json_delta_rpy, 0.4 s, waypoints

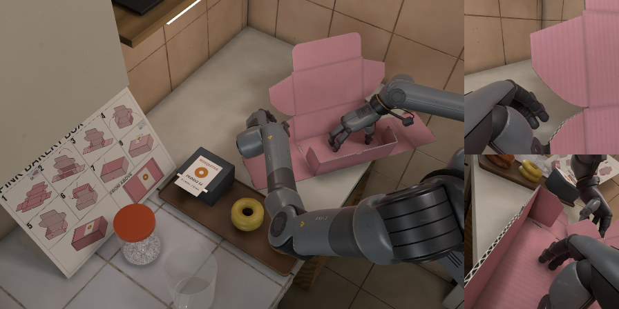R 521 -141 908, 1 2 -100, 33 94 2, 89, tips 17 -6 123, 28 99 125, 6 99 124, -13 40 67. L 669 38 931, 1 -64 -76, -99 11 -11, 33, tips 16 -23 123, 26 -72 125, 6 -72 124, -13 -40 67. Base. Camera -93 639 1995, 54 -32 -78, -51 -86 1

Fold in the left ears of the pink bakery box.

{"right": {"position": {"x": -2.8, "y": -1.3, "z": -10.5}, "rotation": {"roll": 0.3, "pitch": 0.7, "yaw": -0.2}, "grip": 0.77, "thumb": {"thumb_x": 1.9, "thumb_y": 13.1, "thumb_z": 2.0}, "index": {"index_x": -0.5, "index_y": 0.0, "index_z": 0.0}, "middle": {"middle_x": 0.0, "middle_y": -5.5, "middle_z": 1.0}, "ring": {"ring_x": 0.0, "ring_y": 0.0, "ring_z": 0.1}}, "left": {"position": {"x": -36.2, "y": -16.4, "z": 0.0}, "rotation": {"roll": -11.0, "pitch": 4.8, "yaw": -3.6}, "grip": 0.48, "thumb": {"thumb_x": 1.7, "thumb_y": 7.8, "thumb_z": 0.0}, "index": {"index_x": 0.2, "index_y": -3.7, "index_z": 0.0}, "middle": {"middle_x": 0.0, "middle_y": -3.7, "middle_z": 0.0}, "ring": {"ring_x": -0.2, "ring_y": 0.1, "ring_z": -0.8}}, "base": {"forward": 0.1, "left": 0.0, "turn_left": 0.0}}
